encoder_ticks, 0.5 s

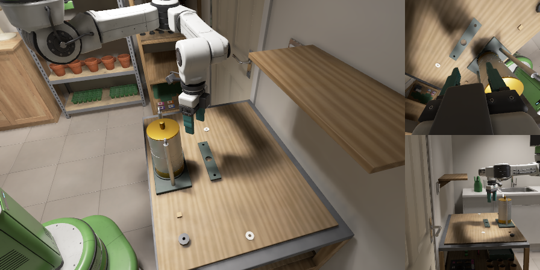R joints -4 90 94 115 -89 -86 -41, 557 -309 214, -1 0 -100, -94 -34 1, 62. Torso joints 512. Base. Camera 203 -724 658, 50 54 -67, 72 -69 -2
2004,3075,3121,3357,1038,1072,1582,62,512,0,0,2048

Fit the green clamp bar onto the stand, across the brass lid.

2016,3028,3179,3288,1102,1111,1865,62,511,0,0,2048
